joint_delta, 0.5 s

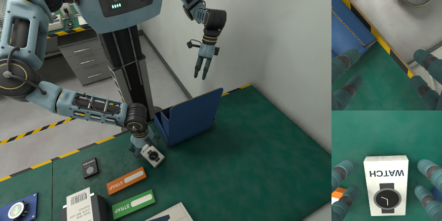R joints 56 39 -95 89 62 -65 -43, 426 -175 40, -1 0 -100, -18 98 0, 71, tips 19 -44 131, 19 44 131, -19 44 131, -19 -44 131. L joints -22 36 -2 138 42 -94 -24, 309 215 167, 11 -24 -96, -57 78 -26, 61, tips 19 39 131, 19 -39 131, -19 -39 131, -19 39 131. Torso joints 844. Base. Camera 724 -239 659, -53 31 -79, 56 83 -5

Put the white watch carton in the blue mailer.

R491438505388519522432501t500500500i500500500m500500500r500500500 L499500500501500500500500t500500500i500500500m500500500r500500500 B500500500
